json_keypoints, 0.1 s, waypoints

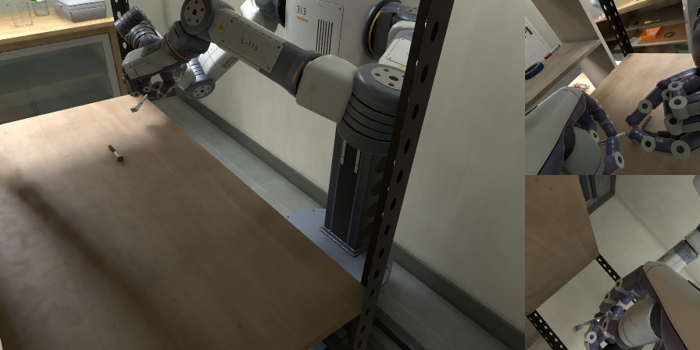R 508 -60 962, 64 77 -7, -74 58 -35, 3, tips 16 37 124, 24 54 125, 6 55 126, -10 40 59, -21 40 53. L 537 -33 951, 4 -28 -96, -81 55 -19, 0, tips 17 -38 106, 19 -51 108, 6 -45 63, -10 -42 56, -22 -42 51. Camera 787 706 1279, -48 -67 -56, -81 58 1
{"right": {"points": [431.6, -151.9, 971.0, 516.7, -66.6, 966.3, 500.1, -53.5, 958.4], "thumb": [15.7, 37.0, 124.2], "index": [23.6, 54.0, 124.9], "middle": [6.4, 55.0, 126.0], "ring": [-9.7, 39.9, 58.5], "little": [-21.2, 39.8, 52.9]}, "left": {"points": [532.0, 1.1, 1066.3, 528.5, -27.3, 949.3, 544.7, -38.3, 953.2], "thumb": [17.4, -38.5, 106.2], "index": [19.2, -51.5, 107.6], "middle": [6.5, -44.7, 62.8], "ring": [-10.1, -42.4, 56.3], "little": [-21.8, -41.8, 51.0]}}

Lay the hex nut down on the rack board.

{"right": {"points": [431.1, -151.4, 971.6, 513.0, -63.1, 970.4, 502.9, -56.3, 954.2], "thumb": [15.7, 48.5, 120.7], "index": [22.6, 50.3, 123.9], "middle": [5.9, 48.1, 122.2], "ring": [-9.8, 40.5, 57.6], "little": [-21.4, 41.3, 51.5]}, "left": {"points": [553.0, -17.0, 1067.4, 527.2, -26.3, 950.2, 543.7, -38.0, 949.2], "thumb": [20.0, -50.9, 101.5], "index": [24.3, -34.0, 90.7], "middle": [6.4, -44.8, 62.8], "ring": [-9.6, -41.1, 57.5], "little": [-21.2, -40.9, 51.7]}}
